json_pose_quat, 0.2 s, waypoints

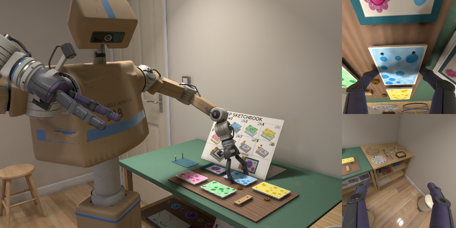R 319 -412 481, 80 28 -53, 40 -91 13, 126, tips 0 -74 146, 0 74 147. L 413 450 24, 37 -20 -91, 47 88 0, 87, tips 0 52 146, 0 -51 147. Base. Camera 638 -857 597, -39 90 -20, 92 39 -3
{"right": {"position": [0.319, -0.412, 0.481], "rotation": [0.042, -0.848, -0.213, -0.483], "gripper": 0.126, "thumb": [0.000, -0.074, 0.146], "index": [0.000, 0.074, 0.147]}, "left": {"position": [0.413, 0.450, 0.024], "rotation": [0.209, 0.236, 0.947, -0.053], "gripper": 0.087, "thumb": [0.000, 0.052, 0.146], "index": [0.000, -0.051, 0.147]}, "base": [0.000, 0.000, 0.000]}

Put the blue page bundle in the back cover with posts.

{"right": {"position": [0.318, -0.412, 0.481]}, "left": {"rotation": [0.207, 0.235, 0.948, -0.051], "gripper": 0.070, "thumb": [0.000, 0.038, 0.146], "index": [0.000, -0.032, 0.146]}, "base": [0.000, 0.000, -0.001]}
